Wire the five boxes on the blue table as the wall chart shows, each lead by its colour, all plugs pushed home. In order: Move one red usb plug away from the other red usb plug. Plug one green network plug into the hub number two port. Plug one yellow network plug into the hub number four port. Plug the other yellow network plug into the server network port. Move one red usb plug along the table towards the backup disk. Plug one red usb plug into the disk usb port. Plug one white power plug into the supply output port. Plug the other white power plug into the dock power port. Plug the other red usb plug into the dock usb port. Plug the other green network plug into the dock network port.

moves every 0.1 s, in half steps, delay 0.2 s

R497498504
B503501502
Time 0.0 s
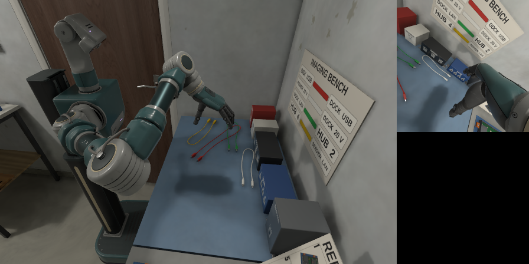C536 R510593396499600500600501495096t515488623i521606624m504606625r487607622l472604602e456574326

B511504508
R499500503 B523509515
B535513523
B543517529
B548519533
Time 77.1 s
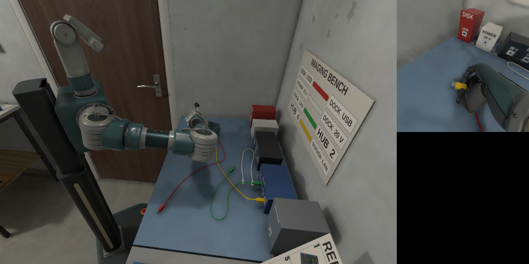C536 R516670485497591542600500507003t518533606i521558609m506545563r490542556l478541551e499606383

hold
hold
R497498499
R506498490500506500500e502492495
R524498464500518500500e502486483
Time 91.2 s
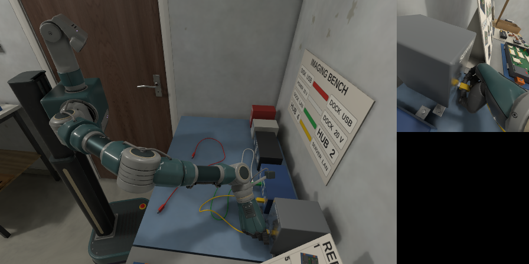C536 R552665334543590492496493400003t514534606i518559609m506545563r490543555l478541551e459591341

hold
hold
hold
R505492504t503510495i502489494
R498492505t500500499i500499500
R496492505t500499500i500501500
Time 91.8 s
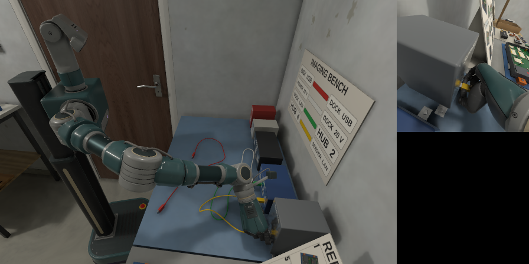C536 R553665334543590492496494400002t514535605i518558608m506545563r490543555l478541551e460591342

R491494505t500498500i500501500
R480498504t500497500i500501499
R466500505t500497501i500501499
R461502503t501495500i499505498m500499504r500498504l500499503
R465502503t503497501i500505499m500498507
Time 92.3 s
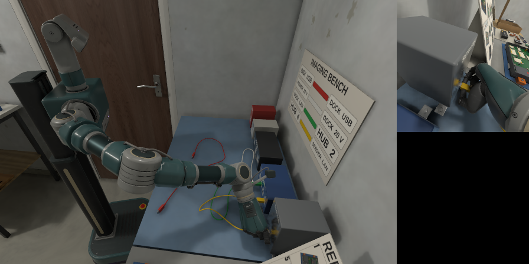C536 R552664335543590493497494400006t514532606i518561609m506545563r490543555l478541551e459590340

R479500503t503499500i500503499m500498507r500498507l501498506
R491498500m500500506r500500504l500499504
Rt501501500i500499500m500500505r500500504l500500502
Rl500500502
Rt501500500r500500502l501499503
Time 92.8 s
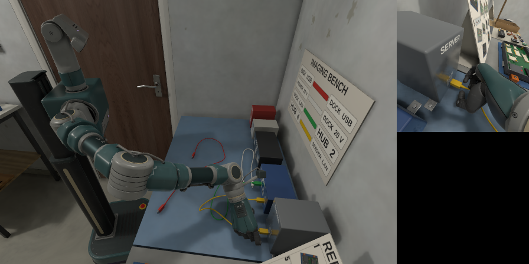C536 R546665335543590493497493400011t516529606i518566607m506543570r490541562l479539556e455589335

Rr500500502
hold
R497498499r500499501
Rr500499501
hold
hold
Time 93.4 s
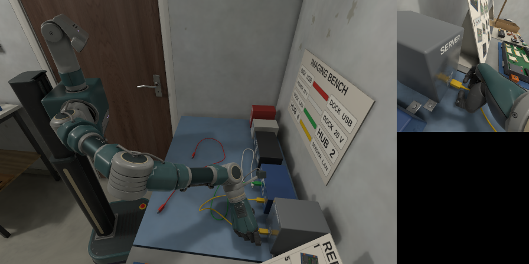C536 R546665335543590493497493400010t518529606i518565608m506543574r490541566l479539560e455589335

Rt500503500i500497500
R497498504t500505500i500495500
R496498505
Ri501495500
Ri501495500
Rt500501500i501495500
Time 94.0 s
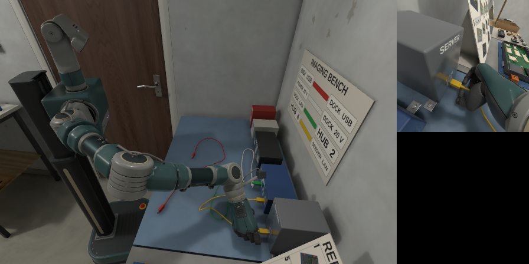C536 R546665335543590493497493400004t518533606i518561608m506543574r490540566l479539560e455589335

Rt500502500i500495500
Rt500503500i500497500
Rt501505497i501494496m500500499r500500499l500501499
R501496502t501512494i502489493m500500497r500500497l500500498
R504496500t502512493i503488492l501500497
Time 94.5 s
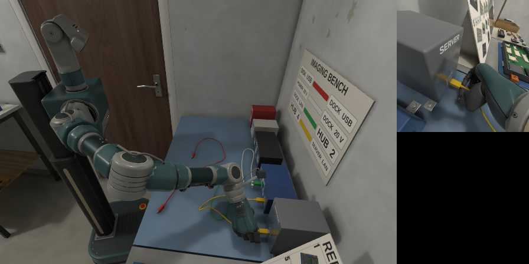C536 R546665335543590493497493400000t517535607i519555608m506543574r490540566l479539560e455589335

R508494502t501509496i501491495m500500497r500500497l501501497
R512494505t500510495i500490495m500500497r500500497l501501497
R514494504t501511494i502488494m500500497r500500497
R515494503t502513493i502487492m500500497r500500497l500500498
R518494504t502515492i502485491m500500497r500500497l500500498
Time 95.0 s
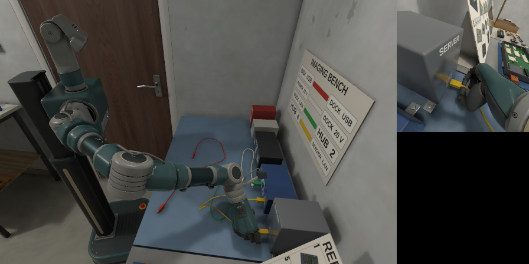C536 R546665334543590492496493400000t517538605i520554607m506544569r490540562l479540555e456589336

R521494505i503485491m500500497l500500498
R524494503m500500497r500501498l500501498
R526494502m500500497
R526492502
R503502501500500500500m500501499r499501499l500501499
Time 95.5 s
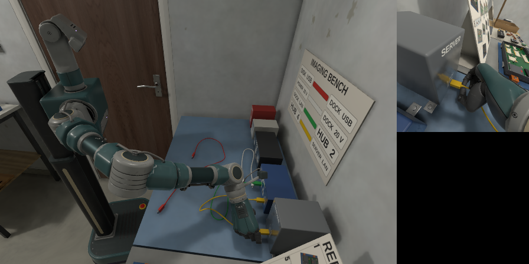C536 R546665334543590492496493400000t517538605i519553607m506544565r491541558l479540552e456590337

hold
hold
Rr500501499
hold
hold
